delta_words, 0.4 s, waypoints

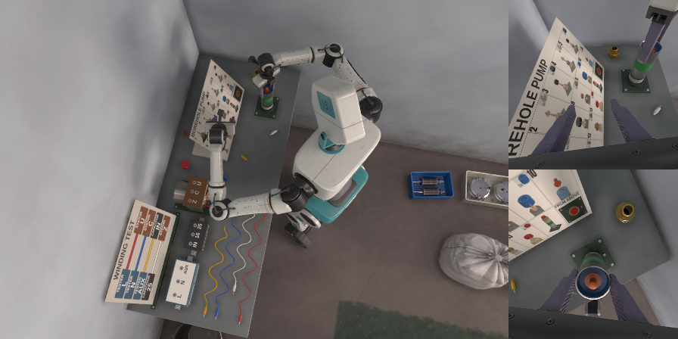R -14 1730 907, 0 100 0, 76 0 65, 60. L -212 1679 738, 3 78 63, 100 0 -4, 70. Base. Camera 1912, -4 96 28, 100 4 0

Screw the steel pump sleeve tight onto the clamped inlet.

R right 0 cw 49 close 5 L right 0 B500500500
